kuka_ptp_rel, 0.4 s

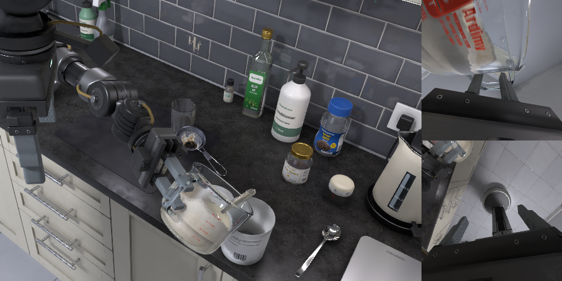R joints 159 -2 -122 103 -34 59 -154, 389 7 1339, 0 0 -100, 0 -100 0, 110. L joints 62 49 -75 107 -9 10 -3, 584 90 1148, 36 -93 -11, 31 1 95, 34. Torso joints 831. Camera 488 -435 1679, 20 77 -61, 98 -18 10

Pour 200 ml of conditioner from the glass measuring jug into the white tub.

R: PTP_REL {A1 -0.12, A2 0.01, A3 -0.10, A4 0.02, A5 0.03, A6 -0.11, A7 -0.07}
L: PTP_REL {A1 0.96, A2 -2.24, A3 -0.74, A4 -3.43, A5 -0.22, A6 3.54, A7 1.04}
L: GRIP(74.1)
